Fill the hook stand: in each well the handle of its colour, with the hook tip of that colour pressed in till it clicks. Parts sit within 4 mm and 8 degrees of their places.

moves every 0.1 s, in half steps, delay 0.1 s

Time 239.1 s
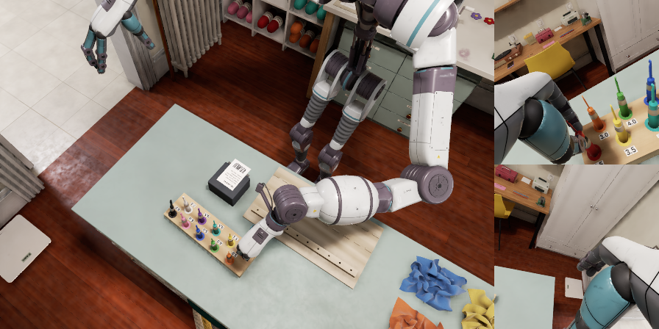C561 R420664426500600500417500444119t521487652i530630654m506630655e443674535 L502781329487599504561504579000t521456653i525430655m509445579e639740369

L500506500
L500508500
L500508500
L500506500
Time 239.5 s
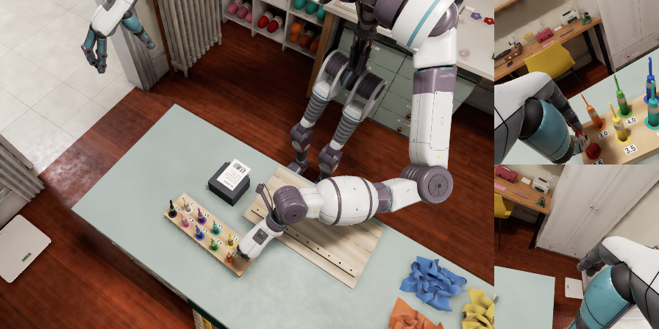C561 R420664426500600500417500444119t521487652i530630654m506630655e443674535 L502782329487599504561504579000t522457653i525430655m509444579e639740370

hold
hold
L500504500t502480493i503521492
L500510500t503478493i504522491
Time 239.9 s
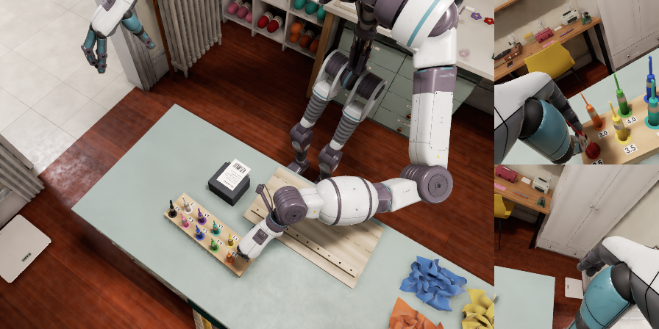C561 R420664426500600500417500444119t521487652i530630654m506630655e443674535 L502783329487599504561505579000t522456653i524430655m509444579e639740370

L500514500t503478492
L500516500i503523490
L500514500i501523490
L500514500
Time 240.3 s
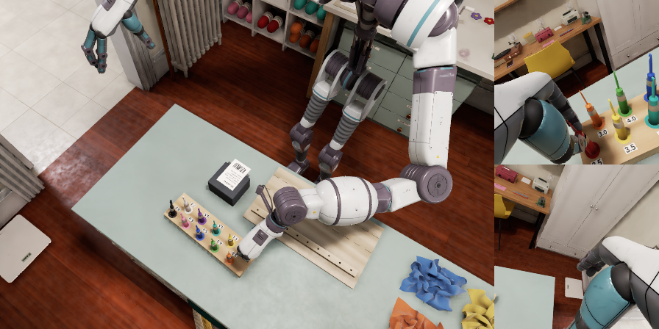C561 R420664426500600500417500444119t521487652i530630654m506630655e443674535 L502784329487599504561505579000t522456653i524430655m509444579e639741370

L500514500
hold
hold
L500510500
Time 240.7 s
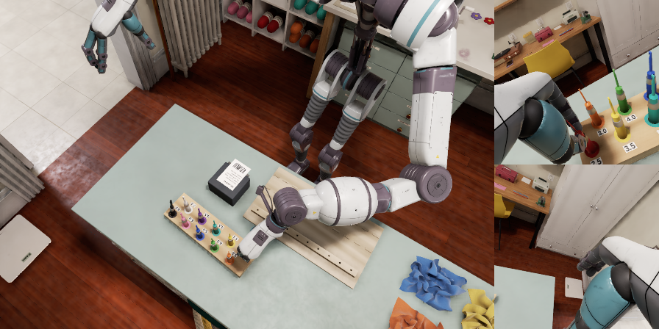C561 R420664426500600500417500444119t521487652i530630654m506630655e443675535 L502785329487599504561505579000t522456652i524430655m509444579e639741370

hold
hold
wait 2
L499502498t502489497i502512496
L498502501t499500500i500501500
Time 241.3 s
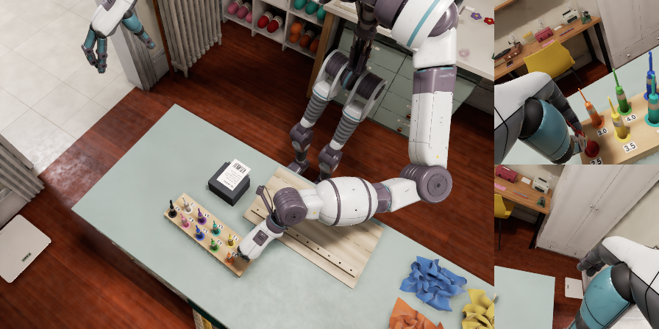C561 R420664426500600500417500444119t521487652i530630654m506630655e443675535 L502785329487599504561505579000t522456653i524429655m509444579e639741370

L498502501t500501500i500499500
hold
Lt501500500
Lt501501500i500499500
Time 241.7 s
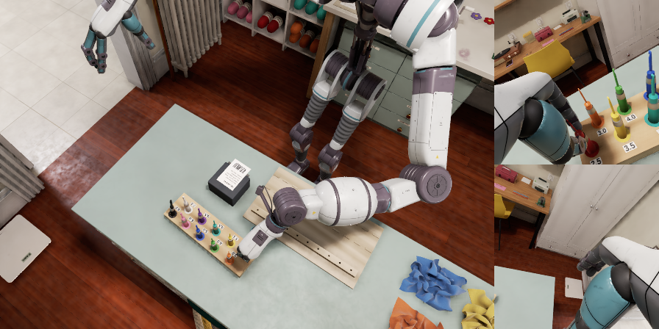C561 R420664426500600500417500444119t521487652i530630654m506630655e443674534 L502785329487599504561504579002t521458653i524428655m509444579e639741370

Lt500505500i499495500m500500501
Lt500508500i499490499m500499504
Li499492499m500502508
Lt500502500i500496500m500502510
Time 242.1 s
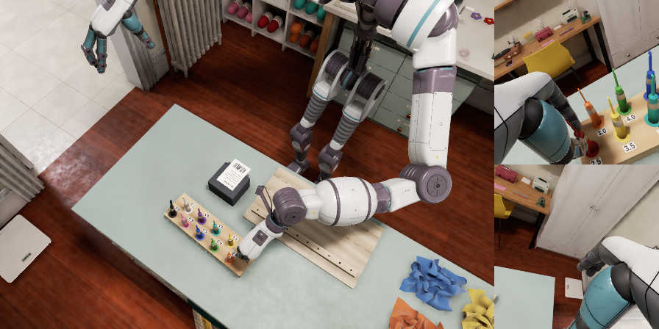C561 R420664426500600500417500444119t521487652i530630654m506630655e443674535 L502785329487599504561504579013t522465653i523419654m509444583e639741370

hold
L506496495m500499504
L516488488m500500503
L534472479m500500503
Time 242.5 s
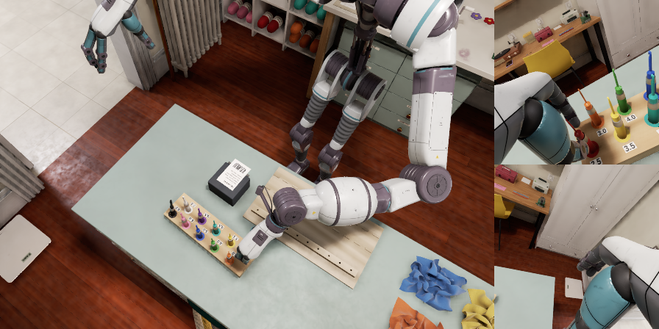C561 R420664426500600500417500444119t521487652i530630654m506630655e443674535 L503784328487599504561505579012t522465653i524419655m509445591e640741370

L554456471
L574440481
L588428503t499501500i499499500
L596426530t500505500i499496500e597454489
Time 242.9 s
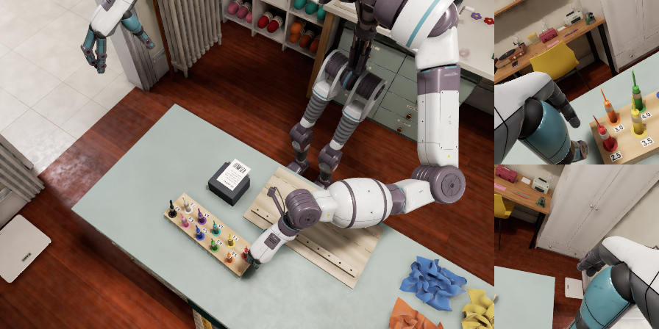C561 R420664425500600500417500444119t521487652i530630654m506630655e443674535 L517772324487599504561505579012t522465653i523419655m509446593e654735367

L593430552t500508500i499493500
L579444553t500511501i499490500
L558462539t500511501i499489500
L533478520t500511500i499489500
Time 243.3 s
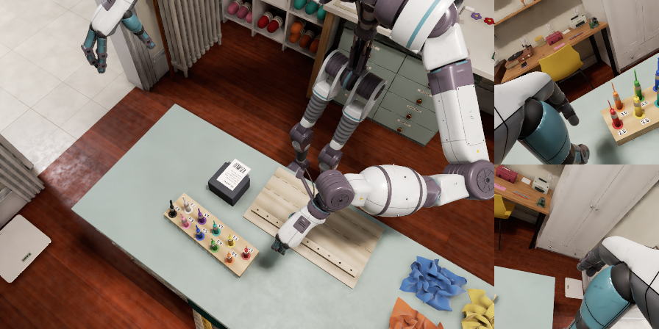C561 R420664426500600500417500444119t521487652i530630654m506630655e443674535 L533760333486599503561506579026t521474653i522410655m509446593e671727367

Lt500511500i499489500
Lt500510500i500490500
Lt500507500
hold
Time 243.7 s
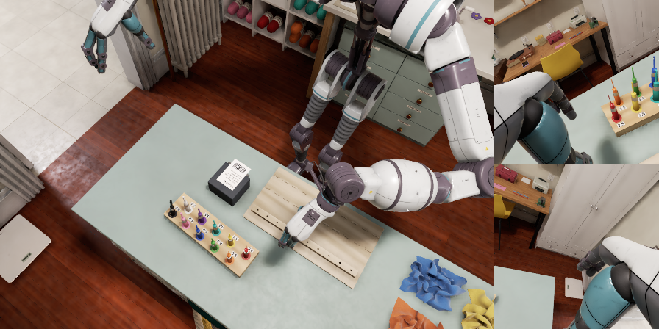C561 R420664426500600500417500444119t521487652i530630654m506630655e443674535 L535759334487599504561505579046t521487654i521396655m509446593e673726367

Lt500497500
L497494502t500493500i500503500
L490484503t500490500i500507500
L466480511t500489500i500510500
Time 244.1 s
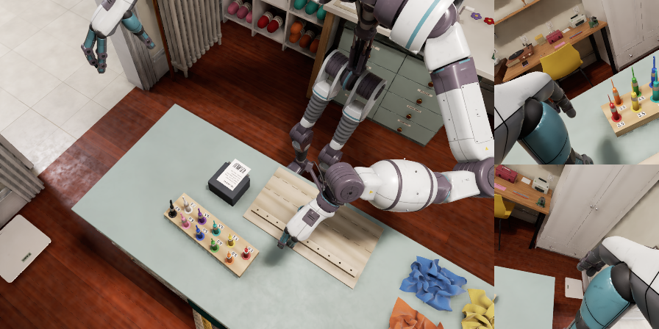C561 R420664426500600500417500444119t521487652i530630654m506630655e443674535 L535758335487599504561504579043t521484654i522396655m509446593e671726366

L435484520500498500500t500490500i500511500
L405492530500494500500t500491500i500511500
L385496538500490500500t500491500i501511500e375532495
L378500541500488500500t500491500i501507500
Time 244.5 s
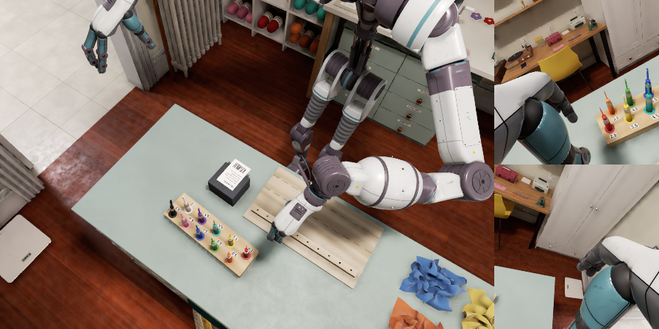C561 R420664426500600500417500444119t521487652i530630654m506630655e443674535 L517755340487599505558504581022t521471654i522412655m509446593e652732365

L378500541499486498500t500496500i501506500
L379504543499484498500t500500499i500502500
L377504544497484500500t501495498i501507498m500500499
L376508542498484501500t500498500i500502500m499500500e365510528
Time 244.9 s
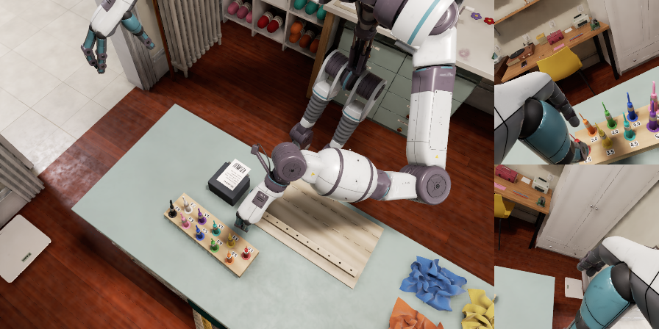C561 R420664426500600500417500444119t521487652i530630654m506630655e443674534 L492755349487599503549504587014t521466653i523418655m509446593e623737368

L376510542498484501500t500497500i500504500e369502533
L378512541497484500500t500494499i501507499m500500497e371496539
L378512541497484500500t500501500i499500500m500500501e371492546
L378514541498484501500i500497501e375488551
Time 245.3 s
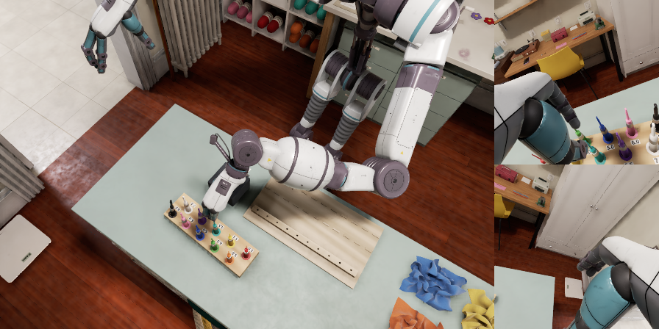C561 R420664426500600500417500444119t521487652i530630654m506630655e443674534 L466757357487599501539504592006t522461652i524424654m508446591e596736376

L378516541498486501500m500500502e378484558
L385518540498490501500e388480558
L397520536497492502500e406478555
L425524524
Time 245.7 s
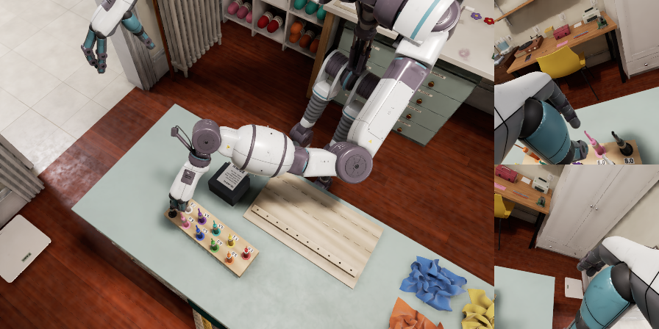C561 R420664426500600500417500444119t521487652i530630654m506630655e443674534 L445760365488599500532504595012t521465653i524419655m508446593e572731388

L459524512
L487520503
L500512500
hold
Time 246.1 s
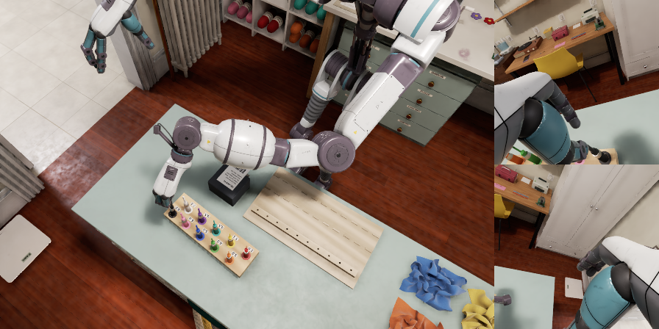C561 R420664426500600500417500444119t521487652i530630654m506630655e443675535 L437764368487599499531505595012t521465653i524419655m508446593e568731392

L499500498500500500500
hold
hold
hold
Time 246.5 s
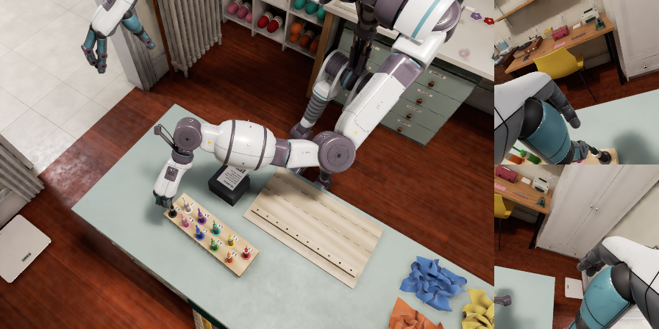C561 R420664426500600500417500444119t521487652i530630654m506630655e443674535 L437764367487599499531505595012t521465653i524419655m508446593e567731392

hold
L502512499
L502526499498500501500
L502542499
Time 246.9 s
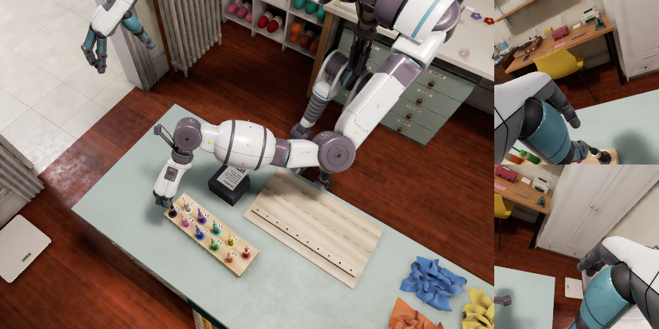C561 R420664426500600500417500444119t521487652i530630654m506630655e443674535 L437767367487599499531505595012t521465653i524419655m508446593e568732392

L500550497
L499558498
L500564500
L500556500e505514509
